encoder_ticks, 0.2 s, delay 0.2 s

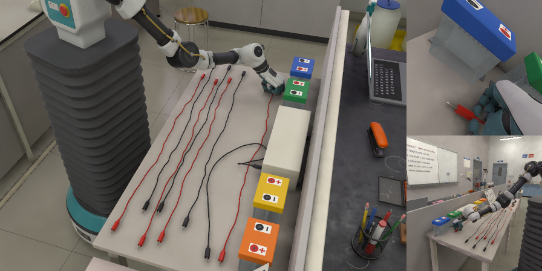R joints 21 27 51 -10 -57 70, 456 -578 -5, 1 0 -100, 30 -95 0, 0, tips 17 36 105, 19 54 107, 7 44 70, -10 40 62, -21 39 56. Torso joints 412. Base. Camera -849 -1136 1019, 60 43 -67, 58 -81 0
2291,2355,2623,1935,1397,2845,0,17,36,105,19,54,107,7,44,70,-10,40,62,-21,39,56,412,0,0,2048

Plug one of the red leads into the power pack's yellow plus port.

2291,2354,2622,1936,1396,2844,0,18,41,104,20,49,105,7,44,65,-10,40,58,-20,39,53,412,0,0,2048
